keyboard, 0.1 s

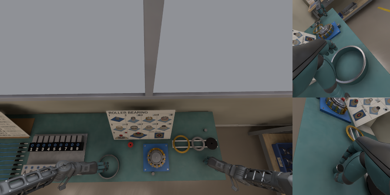R 425 1005 -100, 0 100 0, -87 0 49, 16, tips 15 26 124, 15 70 125, 6 43 74, -10 40 66. L -321 933 -117, 0 100 0, -100 0 -2, 96, tips 15 30 113, 21 -123 113, 4 -123 114, -13 -124 111. Base. Head 0 69. Camera 1031, 0 93 36, 100 0 0

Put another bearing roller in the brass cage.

R> x5 thumb 0 2 0 index 0 -1 0
